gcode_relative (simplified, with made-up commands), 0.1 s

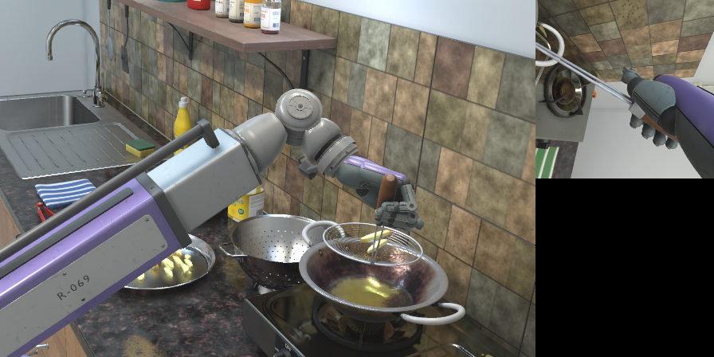R 593 292 374, 30 -58 -76, 94 33 12, 0, tips 54 100 77, 21 38 76, 5 34 72, -11 34 71, -27 37 68. Camera 612 -576 799, -21 91 -37, 97 25 6

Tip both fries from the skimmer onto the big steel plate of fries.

M100 (ring) 0.1 -0.3 -1.7
